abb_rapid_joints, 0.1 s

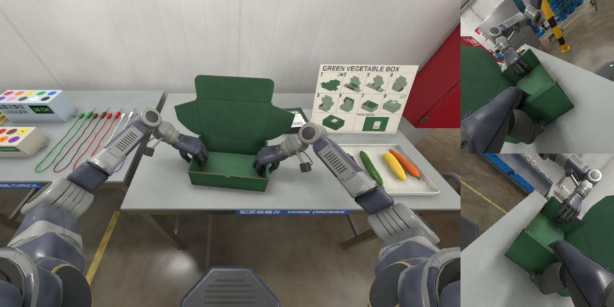R joints 46 54 -73 79 85 -77 -62, 492 -133 18, 1 3 -100, 8 100 3, 4, tips 17 39 123, 24 56 124, 4 58 123, -12 57 121, -28 58 109. L joints 38 63 -74 64 101 -81 -78, 522 135 36, -1 -10 -99, 11 99 -10, 10, tips 16 -37 121, 20 -60 124, 4 -63 123, -12 -62 121, -28 -64 109. Torso joints 513. Base. Head 0 50. Camera 108 1 590, 64 0 -77, 0 -100 0
T_ROB_R: MoveAbsJ [45.6,53.8,-72.6,79.0,84.5,-77.4,-61.9], vmax, fine, tool0;
T_ROB_R: g_MoveTo 3.5;
T_ROB_R: Set_thumb [16.8,38.6,122.9];
T_ROB_R: Set_index [24.5,56.5,123.9];
T_ROB_R: Set_middle [4.3,57.8,123.1];
T_ROB_R: Set_ring [-12.2,56.9,121.5];
T_ROB_R: Set_little [-28.2,58.4,109.3];
T_ROB_L: MoveAbsJ [38.3,63.2,-73.6,63.5,100.7,-80.9,-78.2], vmax, fine, tool0;
T_ROB_L: g_MoveTo 9.6;
T_ROB_L: Set_thumb [16.0,-36.8,121.4];
T_ROB_L: Set_index [20.3,-60.4,123.6];
T_ROB_L: Set_middle [4.2,-62.5,123.1];
T_ROB_L: Set_ring [-12.4,-62.2,121.2];
T_ROB_L: Set_little [-27.9,-64.3,109.4];
Set_torso [513.0];
Set_base [0.0,0.0,0.0];
Set_head [0.0,49.9];

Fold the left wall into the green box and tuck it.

T_ROB_R: MoveAbsJ [45.3,53.6,-72.7,78.1,84.8,-77.6,-62.5], vmax, fine, tool0;
T_ROB_R: g_MoveTo 0.0;
T_ROB_R: Set_thumb [17.8,67.6,108.9];
T_ROB_R: Set_index [19.5,35.5,112.9];
T_ROB_R: Set_middle [4.4,54.9,122.0];
T_ROB_R: Set_ring [-11.4,53.4,120.7];
T_ROB_R: Set_little [-28.3,58.8,109.4];
T_ROB_L: MoveAbsJ [37.8,62.8,-73.7,62.7,100.5,-80.4,-78.8], vmax, fine, tool0;
T_ROB_L: g_MoveTo 0.0;
T_ROB_L: Set_thumb [17.0,-55.8,114.4];
T_ROB_L: Set_index [20.6,-46.9,118.7];
T_ROB_L: Set_middle [4.2,-59.1,122.4];
T_ROB_L: Set_ring [-12.4,-58.2,120.2];
T_ROB_L: Set_little [-27.9,-63.6,109.4];
Set_base [0.1,-0.2,0.0];
Set_head [0.0,49.8];
